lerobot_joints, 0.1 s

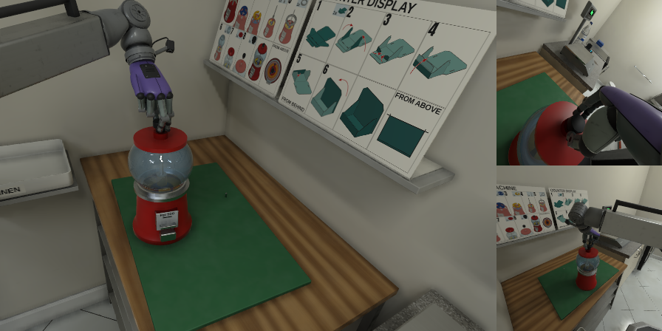R joints -2 100 207 -36 -112 103, 700 -79 326, 0 0 -100, -37 -93 0, 28, tips 16 25 122, 24 68 123, 7 67 123, -7 29 64, -17 31 56. Torso joints 706. Base. Camera 203 -587 646, 76 40 -51, 53 -84 12
{"j1.pos": -2.5, "j2.pos": 100.2, "j3.pos": 207.4, "j4.pos": -36.4, "j5.pos": -112.5, "j6.pos": 103.5, "grip.pos": 30, "thumb_x.pos": 15.9, "thumb_y.pos": 24.8, "thumb_z.pos": 122.0, "index_x.pos": 23.7, "index_y.pos": 68.1, "index_z.pos": 122.9, "middle_x.pos": 6.5, "middle_y.pos": 67.5, "middle_z.pos": 122.6, "ring_x.pos": -7.5, "ring_y.pos": 28.9, "ring_z.pos": 64.3, "little_x.pos": -16.6, "little_y.pos": 31.0, "little_z.pos": 56.3, "t1.pos": 706.1, "forward.pos": 0.0, "left.pos": 0.0, "turn_left.pos": 0.0}

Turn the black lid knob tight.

{"j1.pos": -2.6, "j2.pos": 100.3, "j3.pos": 199.4, "j4.pos": -37.0, "j5.pos": -110.2, "j6.pos": 99.9, "grip.pos": 31, "thumb_x.pos": 15.7, "thumb_y.pos": 24.4, "thumb_z.pos": 121.8, "index_x.pos": 23.4, "index_y.pos": 68.3, "index_z.pos": 122.6, "middle_x.pos": 6.4, "middle_y.pos": 67.9, "middle_z.pos": 122.2, "ring_x.pos": -8.1, "ring_y.pos": 28.4, "ring_z.pos": 64.2, "little_x.pos": -16.5, "little_y.pos": 31.0, "little_z.pos": 57.5, "t1.pos": 706.1, "forward.pos": -0.1, "left.pos": -0.1, "turn_left.pos": 0.0}
